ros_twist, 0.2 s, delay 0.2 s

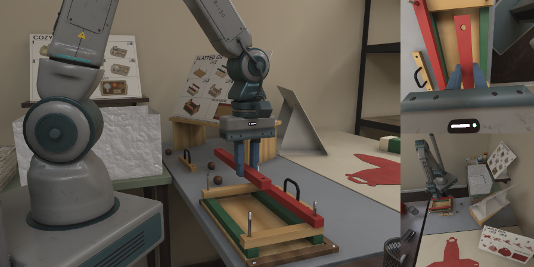R 315 -250 133, 0 0 -100, -72 69 0, 21. Base. Camera -311 -479 350, 86 47 -20, 48 -88 -2

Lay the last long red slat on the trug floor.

twist: {linear: {x: -0.156, y: 0.027, z: -0.001}, angular: {x: 0.00, y: 0.00, z: 0.00}}
gripper: {position: 0.001}
cmd_vel: {linear: {x: 0.000, y: 0.000}, angular: {z: 0.00}}
